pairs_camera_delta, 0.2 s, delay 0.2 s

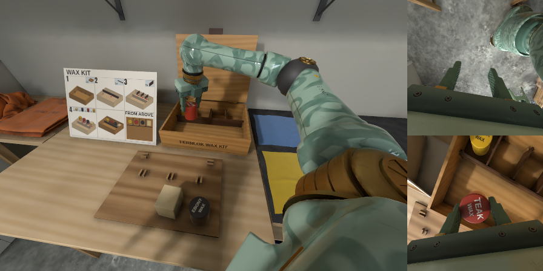R -53 -118 583, -12 62 78, 85 -33 40, 53. L -345 210 65, 0 77 64, 91 26 -31, 54. Base. Head -46 40. Camera 441, 0 -77 -64

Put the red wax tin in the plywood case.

R: position x=+27 y=-38 z=+46 rotation rx=+0.4 ry=+0.1 rz=+0.0 grip=-5 | L: position x=+0 y=+0 z=+0 | base forward=+0 left=+0 turn_left=+0.0 | head pan=-0.1 tilt=+0.2
